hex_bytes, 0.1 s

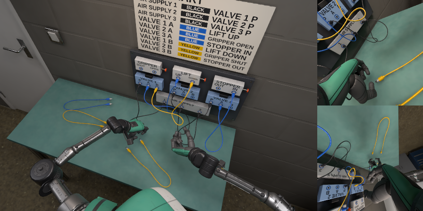R 94 838 475, -14 -1 99, -58 81 -7, 29, tips 15 25 125, 24 69 125, 6 69 126, -10 40 66, -21 39 59. L -111 1055 575, 0 100 0, -82 0 -57, 12, tips 17 -28 107, 17 -66 108, 6 -43 74, -10 -41 66, -21 -39 59. Base. Camera 1104, -1 80 59, 100 1 0

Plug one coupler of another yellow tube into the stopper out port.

800800800800800800B3A80080080080080080080080080080080080080080080080C7F983C800800800DE4800800800800800800800800800800800800800800800800800800
